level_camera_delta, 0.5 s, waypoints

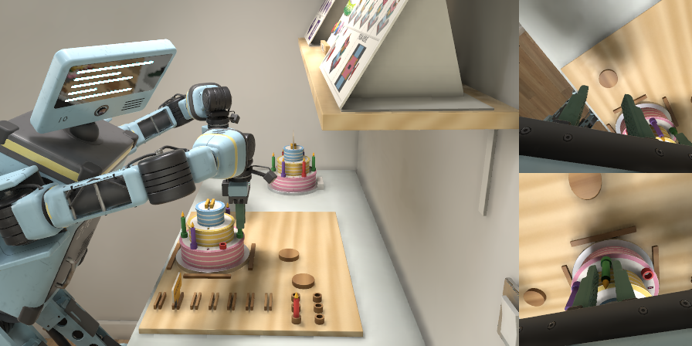R -61 553 1234, 0 100 1, -5 1 -100, 22. L -131 479 1493, 1 100 0, 67 0 -74, 50. Base. Camera 676, -1 32 95, 100 2 0

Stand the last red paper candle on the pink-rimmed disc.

R514404468500510500504 L500500500500500500500 B500500500
